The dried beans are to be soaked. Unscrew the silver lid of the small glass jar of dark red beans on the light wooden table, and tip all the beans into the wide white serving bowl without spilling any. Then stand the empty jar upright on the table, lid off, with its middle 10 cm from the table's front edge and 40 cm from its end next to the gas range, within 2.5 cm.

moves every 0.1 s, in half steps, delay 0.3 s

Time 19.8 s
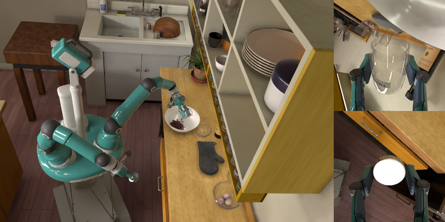C544 R487849483562577514561465429055e387778496 L568857619547540421562549562053e500797618

L494500379443482549500
L495506375442484550500
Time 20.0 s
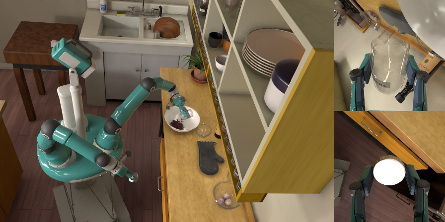C544 R487849483562577514561465429055e387778496 L568855612548534419545569556053e500795615

L495508375445486554500
L495512375447488559500
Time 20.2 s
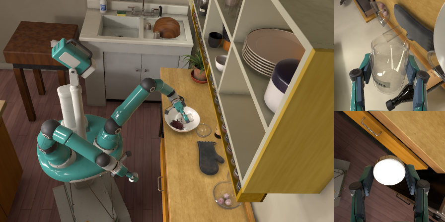C544 R487850483562577514561465429055e387778496 L568854596550523417521590537053e500791608

L495516377448488562500
L495522377451490564500
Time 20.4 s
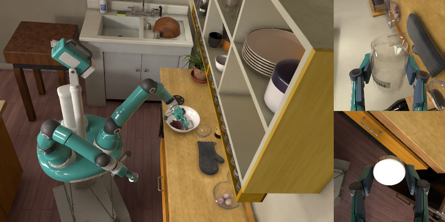C544 R487850483562577514561465429055e387778496 L567855586551516416506597522053e500791607

L495526377455492565500
L496528378458492569500
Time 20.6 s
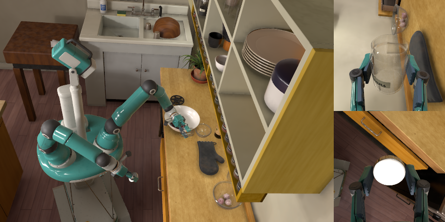C544 R487850483562577514561465429055e387778497 L567857568553509416477597496053e503790600

L496532379460494569500
L496536379463494571500
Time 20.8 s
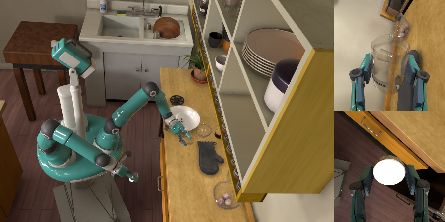C544 R487850483562577514561465429055e387778497 L567859558554506416460590481053e504791598

L496540384468494571500
L495544395473494565500
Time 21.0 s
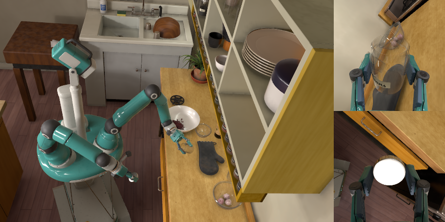C544 R487850483562577514561465429055e387778497 L566862544555507417440572466053e507792593

L496550412480496554500
L497552439486498540500
